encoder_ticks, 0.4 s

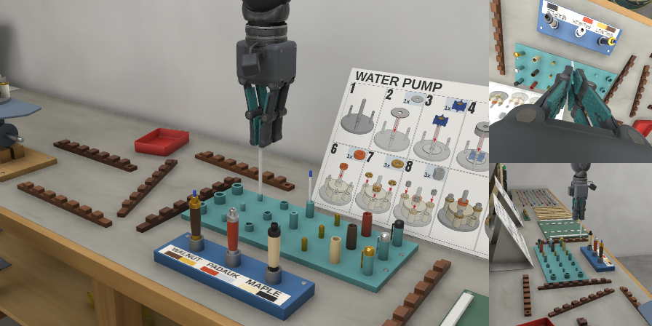R joints 142 8 6 96 -15 -46 0, 790 -240 224, 1 0 -100, -18 98 -1, 4. Torso joints 647. Base. Camera 185 -852 509, 63 69 -37, 74 -67 0
3663,2142,2118,3145,1881,1523,2046,4,647,0,0,2048

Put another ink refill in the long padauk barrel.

3738,2159,2106,3247,1864,1539,2056,0,647,0,0,2048
